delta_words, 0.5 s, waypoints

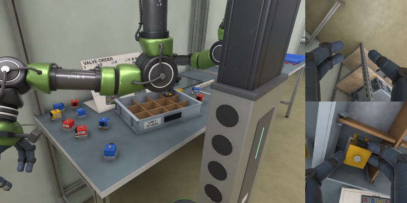R 102 455 1138, 3 100 3, -54 4 -84, 34, tips 0 -25 145, 12 27 147, -12 25 147. L -326 360 368, 0 100 0, -11 0 -99, 40, tips 0 29 145, 12 -28 146, -12 -28 146. Base. Camera 512, 0 41 91, 100 -1 0

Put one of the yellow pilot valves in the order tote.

R right 15 up 37 away 11 cw 1 open 6t500497500i500503500m500504500 L right 0 tipaway 0 open 1t500500500i500500500m500500500 B500500500
